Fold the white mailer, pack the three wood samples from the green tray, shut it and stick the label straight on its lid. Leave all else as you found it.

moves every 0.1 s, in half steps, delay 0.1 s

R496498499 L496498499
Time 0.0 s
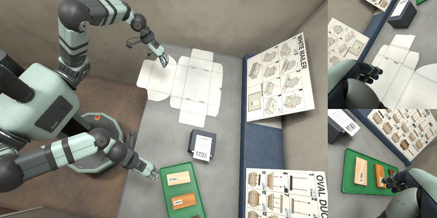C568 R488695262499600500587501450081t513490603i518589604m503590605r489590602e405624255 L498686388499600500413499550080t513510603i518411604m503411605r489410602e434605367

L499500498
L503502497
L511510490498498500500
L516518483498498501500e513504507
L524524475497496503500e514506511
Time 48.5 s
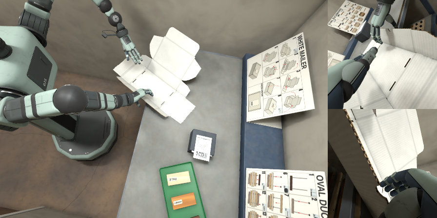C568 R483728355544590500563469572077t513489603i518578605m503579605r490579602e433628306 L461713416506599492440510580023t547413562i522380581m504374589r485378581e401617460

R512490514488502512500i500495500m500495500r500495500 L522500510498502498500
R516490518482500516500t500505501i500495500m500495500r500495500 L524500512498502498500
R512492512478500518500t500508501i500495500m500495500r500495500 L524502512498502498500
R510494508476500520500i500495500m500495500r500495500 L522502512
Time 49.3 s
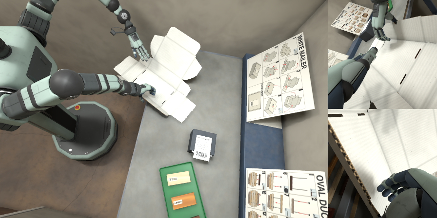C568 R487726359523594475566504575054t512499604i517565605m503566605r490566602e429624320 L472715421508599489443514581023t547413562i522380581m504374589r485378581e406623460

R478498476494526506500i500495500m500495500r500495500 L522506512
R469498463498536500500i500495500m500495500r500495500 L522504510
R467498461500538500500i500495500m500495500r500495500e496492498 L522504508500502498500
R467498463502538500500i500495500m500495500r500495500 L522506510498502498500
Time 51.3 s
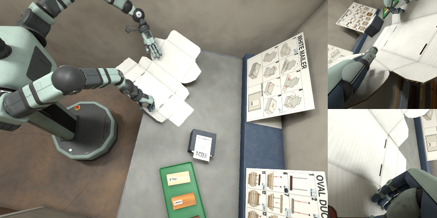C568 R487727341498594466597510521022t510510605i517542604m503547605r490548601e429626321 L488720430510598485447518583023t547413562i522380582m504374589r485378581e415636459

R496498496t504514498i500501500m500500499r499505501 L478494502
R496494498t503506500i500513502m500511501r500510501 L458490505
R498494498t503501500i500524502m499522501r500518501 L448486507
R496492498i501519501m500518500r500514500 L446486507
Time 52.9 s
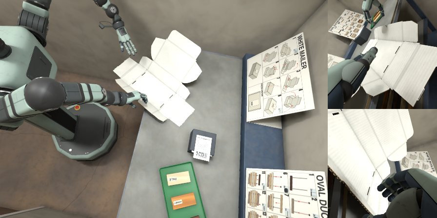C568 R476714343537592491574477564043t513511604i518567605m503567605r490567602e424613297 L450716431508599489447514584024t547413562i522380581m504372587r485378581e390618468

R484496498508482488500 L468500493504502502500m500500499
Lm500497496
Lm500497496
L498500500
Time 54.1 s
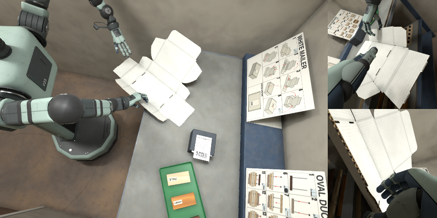C568 R480727349544590499565469570032t513517605i518562605m503562605r490560602e433629300 L445716430506599490448511584023t547413562i522380581m504374589r485378581e389616467

R504506504t500505499i500496499m500498499
Rt501515496i499491498m500495499
Rt500502500i500497500m500498500r500498500
Rt500501501i500498501m500496501r500495500
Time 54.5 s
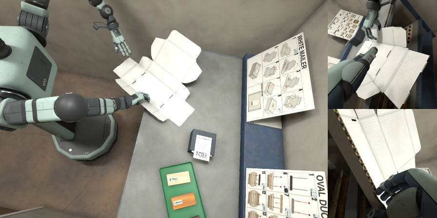C568 R481729351544590499565469570016t513527603i517555604m503557604r490558602e433630300 L445716430506599490448511584023t547413562i522380581m504374589r485378581e389616467

Rt499498502i500498501m500496501r500495500
Rt500502500i500496500m500495500r500494500 L498498498
Rt500504500i500494500m500494500r500494500
Rt500505500i500495500m500495500r500494500
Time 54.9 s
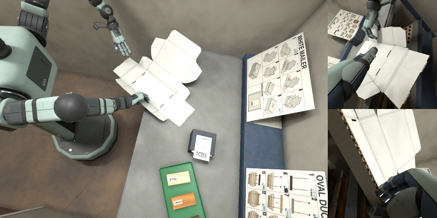C568 R481729351544590499565469570014t513526604i518552605m503552605r490552602e433630300 L445716430506599490448511584023t547413562i522380581m504374589r485378581e389616467

Ri500495500m500495500r500494500
Rt500504500i500494500m500494500r500494500
Rt500499500i500499500m500494500
Rt500503499i500496498m500499499r500496499
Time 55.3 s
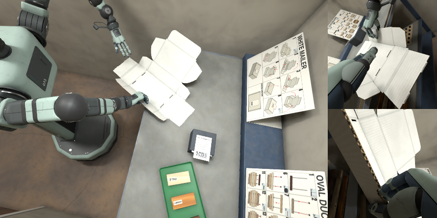C568 R481729351544590499565469570005t513530605i518548606m503546606r490544603e433630300 L445716430506599490448511584023t547413562i522380581m504374589r485378581e389616467

Rt501516494i499489495m501497497
Rt503527487i499484493m501494496
Rt504529484i499481491m501491495r501495498
Rr501494497
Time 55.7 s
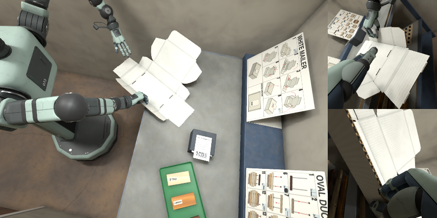C568 R481729351544590499565469570000t513534603i519546605m504545605r490542602e433630300 L445716430506599490448511584023t547413562i522380581m504374589r485378581e389616467

Rt503527486i497482491
Rt503527485
hold
R498500498
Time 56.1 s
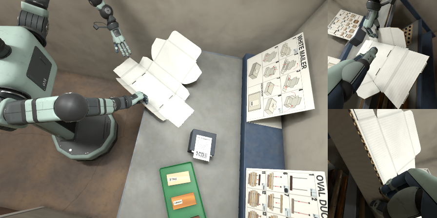C568 R481729351544590500564469570000t513534603i518545605m504545604r490541602e433630300 L445716430506599490448511584023t547413562i522380581m504374589r485378581e389616467

R506492506494502506500
R514484516486504512500
R516484520482504518500e491480532
R514488516480504520500e491484534
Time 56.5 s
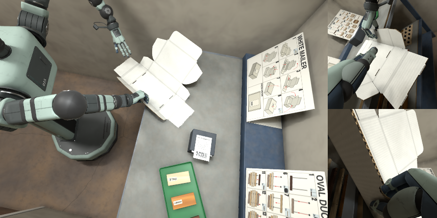C568 R483727353539592493567477571000t513534603i519545605m504544604r490541602e432627304 L445716430506599490448511584023t547413562i522380581m504374589r485378581e389616467

R512492510478502522500e493488538
R512496510476500522500e493492544
R510496510476500522500e495500544
R506498506478504522500e495504542
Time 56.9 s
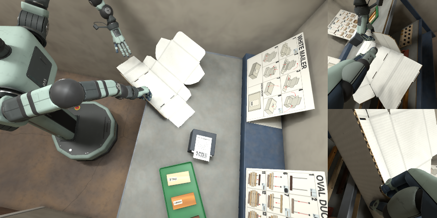C568 R485726355525594478569499572000t514534603i519545605m504544604r490541601e431625313 L445716430506599490448511584023t547413562i522380581m504374589r485378581e389617467

R490496484488516514500
R475498462496528506500
R467498447500534500500
R465500445500534500500m500494497 L504498496
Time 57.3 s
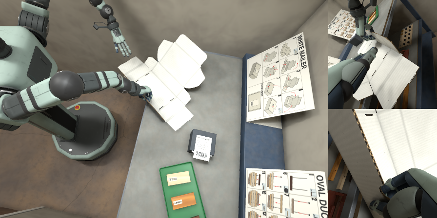C568 R483726351513594469578510562000t514534603i519545605m504544604r490541601e429623314 L445716430506599490448511584023t547413562i522380581m504374589r485378581e389616467

R467500449500534500500 L540500499498500498500
R475500456498534500500 L580504502496498498500
R503500472498534500500 L600508500496498498500
R532500489500532502500 L604508498496498496500
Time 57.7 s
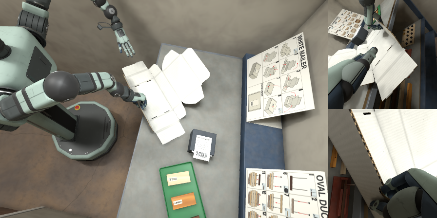C568 R477726341506594466590510542000t513534603i519545605m504544604r490541602e428621314 L456717430507599489447513584023t547413562i522380581m504374589r485378581e397622466

R548500499500532502500 L602506498496500496500
R548500501500528500500 L600504500496500496500
R530506501500518500500 L600504498496498496500
R510510498 L594506498496498496500
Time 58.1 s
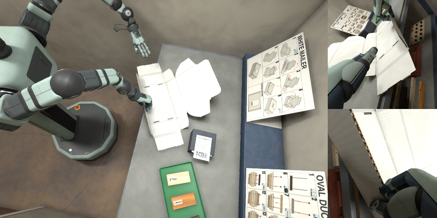C568 R486726341498594466597510522000t514534603i519545605m504544604r490541602e430627319 L478719430509599486447516583023t547413562i522380581m504374589r485378581e410632461

R498508496 L558502497
L520498498
hold
hold
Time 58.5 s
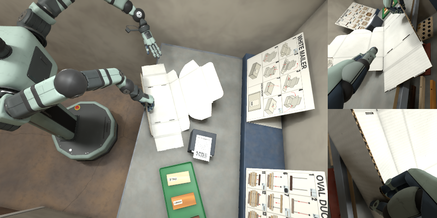C568 R487727341497594466597510521000t514534603i519545605m504544604r490541601e430627319 L488720430510598485447518583023t547413562i522380581m504374589r485378581e415636459

hold
R496504502 L494500502500498500500 B501500498
R490504508500498500500 L484498510 B504501494
R486504516500496500500 L472498518500496500500 B507502489
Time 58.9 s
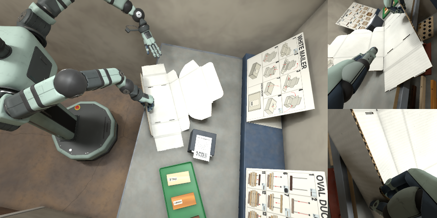C568 R486727341498594466597510520000t514534603i519545605m504544604r490541601e431627319 L488720430510598485447518583023t547413562i522380581m504374589r485378581e415636460

R482504522500494502500 L466500522500494500500 B510503485
R480504524500492502500 L462500524500492500500 B511503483
R480504524500492502500 L462498524500494500500 B511503483
R482504518500494500500 L466498519500494500500 B509502486
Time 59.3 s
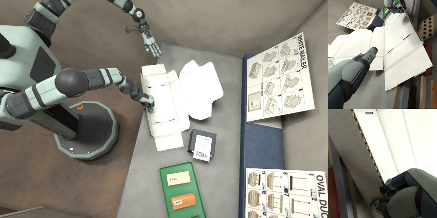C568 R487727341498594466597510521000t513534603i519545605m504544604r490541601e432627319 L489720430510598484447519583023t547413562i522380581m504374589r485378581e418633462

R486504510r501494497 L476498511 B506502490
R492504502 L488498505
hold
hold
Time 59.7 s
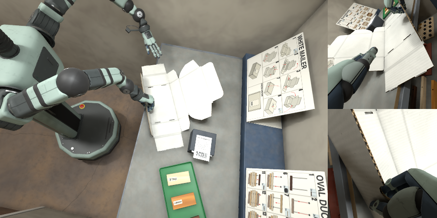C568 R487727341498594466598510520000t513534603i518545605m504544604r489541601e433626319 L489720430510598484447519583023t547413562i522380581m504374589r485378581e419632463

hold
hold
R506500500497500514500 L530516490500502500500
R512500499495500528500 L561534483
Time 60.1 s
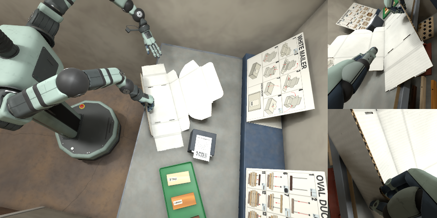C568 R487727341495594465597513520000t514534603i519545605m504544604r489541601e433627320 L491721430510598484447519583023t547413562i522380581m504374589r485378581e421633462

R512504499497500524500 L579544478500504500500
R504508498 L579542480500504500500
L575542480500504500500
L571544476500504498500
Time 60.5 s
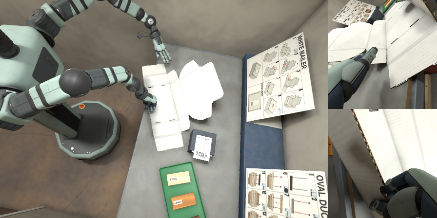C568 R488727342485592464595523520000t513533603i518544605m504543604r489540601e433629321 L507730426509598484450518585023t547413562i522380581m504374589r485378581e433650453

L554554465
L538556454
L525534443
R496508498 L517504437i500499500
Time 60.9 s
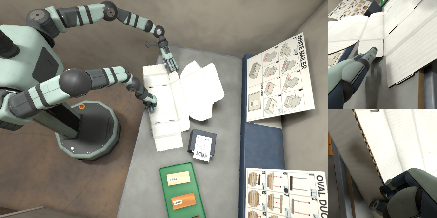C568 R489727342485592464595523520000t513533603i518544605m504543604r490539601e433629321 L516740417509598483451519585023t547413562i523379580m504374589r485378581e439666443

L490482454504496502500i500499500
Rm500496498 L457474476506492504500i500501502m502496495
L437466487508488504500i499501502m503495494e489390521
L429462476508488506500m503496494e484390507
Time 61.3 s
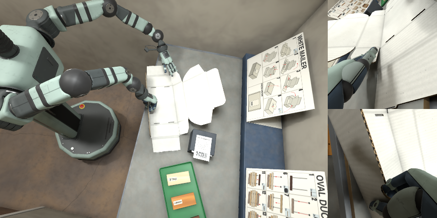C568 R489727342485592464595523519000t514533603i518544605m503543604r490539600e433629321 L510736411508599487446515583024t547413562i523378580m502374589r485378581e439651444

L438460455508486506500m503496494
L453462436508486506500m503496494
L470468425508486506500m502497494
L486476423508488508500m503496493
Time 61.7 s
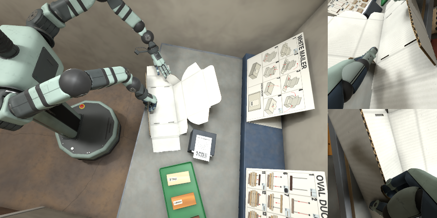C568 R489727342485592464595523519000t514533603i518545605m503543604r490539600e433629321 L500729400506600494437508577024t547413562i524378580m502374589r485378581e437633440

L502488424506488508500i499501501m504496492
L515502431506486508500i498501501
L515506449506490504500i499499498m502499496
L509504474504496502500i500498498m501499496
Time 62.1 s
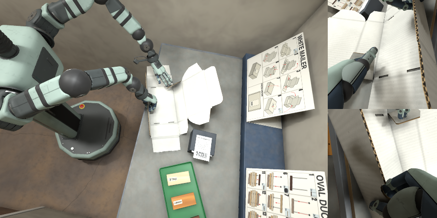C568 R489727341485592464595523519000t514533603i518545605m503543604r490539600e433629321 L502728387501600499430502571024t547413562i522381583m505371583r485378581e440631429

L489498513
L465494552m500499498
L448492579i500499498m499499500
L440490585m498500503
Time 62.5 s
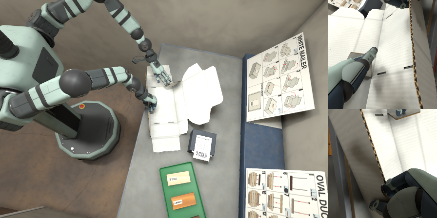C568 R489727342485592464595523519000t514533603i518545605m503543604r490539600e433629321 L496728396501600499429501571025t547413562i522379581m505370580r485378581e436628435

L438490583i500500499m498501504e458480570
L436492581i500501501m499502504
L427498564502498502500m500502504
L414506534502494502500m500501502
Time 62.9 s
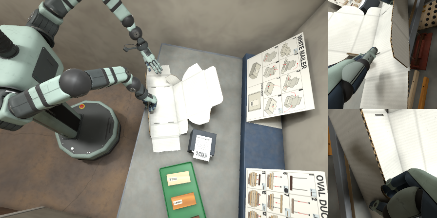C568 R489727342485592464595523519000t514533603i518545605m503543604r490539600e433629321 L483726412501600499429501571025t547413562i522380581m504371585r485378581e427623449

L402510507502492504500
L398514493502492504500
Rt502528484 L401516483502492504500
L408518471502492502500
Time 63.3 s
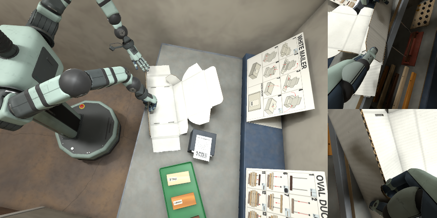C568 R489727342485592464595523519000t514533603i518545605m503543604r490539600e434629321 L462729412499600500425499566024t547413562i522380582m504371586r485378581e421620454

L437514447
L478512419502498502500
L524504429500504504500
L563492473496512506500
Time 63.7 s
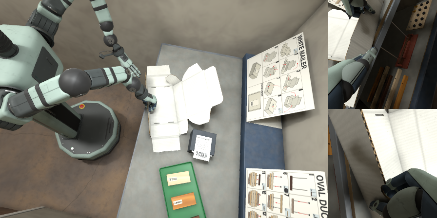C568 R489727341485592464595523519000t514533603i518545605m503543604r490539600e434629321 L456731399498600502424497565024t547413562i522380582m504371586r485378581e427620446

L581484508492520508500
L577480512491522510500
L568484495493522510500r499500500
L559488477495520510500
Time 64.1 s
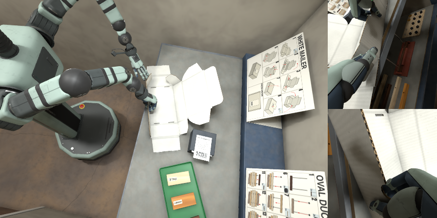C568 R489727342485592464596523519000t513534603i518545605m503543604r490539601e433629321 L472728400490600497435496576024t547413562i522380582m505372587r486378582e429622444

L548492468495520510500
L538494466495522512500m498498497
L528494463497522512500m499499498
L520496457497522512500i502497497m500499500
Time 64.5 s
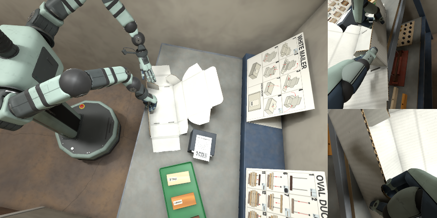C568 R489727342485592464595523519000t513533603i518545605m503543604r490539601e433629321 L480727394481598496448494585023t547413562i521382584m503371585r485378582e435626438

Ri498482491m500497499 L510496461498516508500
L503498480498508504500i503498497
L489494515
L473486555m500500499
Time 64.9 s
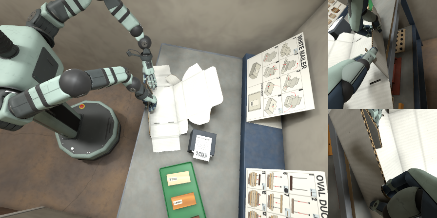C568 R489727342485592464595523519000t513534603i517545605m503543604r490539600e433629321 L481726390477597496455493589025t547413562i522379580m504371586r485378582e437628435

R496504498 L460484586500498498500e461478560
R496500498 L457490596500496494500i502501502m500501500e454484570
R496498498 L461506596495492486500i500500501m500500501e452496573
R496498498 L467524594493486478500i499501501e454514576
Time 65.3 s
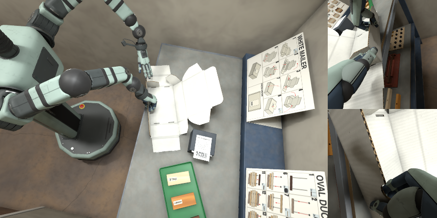C568 R488727342485592464595523520000t513534603i517545605m503543604r490539601e433629321 L473725409482598493451497587025t547413562i524379580m504371585r485378582e427624449

L469536592491482474500i499501501
L471540590490480470500m500500499
L472542588490480470500m500499498
L472542586490480470500
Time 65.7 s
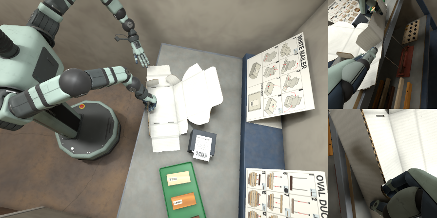C568 R488727342485592464595523520000t513534603i517545605m503543604r490539601e433628320 L469733427504599485441514579024t547413562i523380581m504372587r485378582e416632466

L477534567493484476500m500499498
L486518533
Rt501527485m501496498r501497499 L496502506
hold
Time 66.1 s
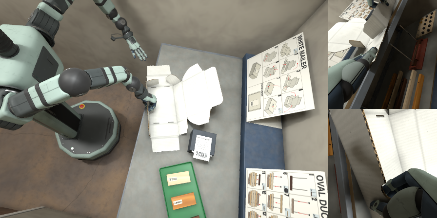C568 R488727342485592464595523520000t513534603i517545605m503543604r490539601e433628320 L466738436515597482438524575023t547413562i523380581m504373589r485378582e410638473

hold
L498498498
R494498500 L494498500
R478498503 L478498501
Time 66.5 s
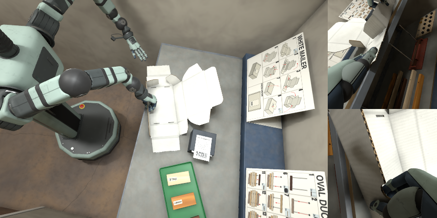C568 R488727342485592464595523520000t513534603i517545605m503543604r490539601e433628320 L466738436515597482438523575023t547413562i523380581m504373589r485378582e410638473

R462500506 L464498504
R468500504 L468498504
R484498501
hold
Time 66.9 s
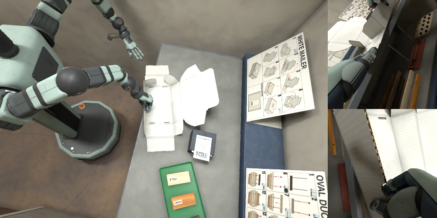C568 R483727343486592464595523520000t513534603i517546605m504543604r490538601e432626321 L461738437515597482438524574023t547413562i523380581m504373589r485378582e407637474

hold
hold
hold
hold
R496500496
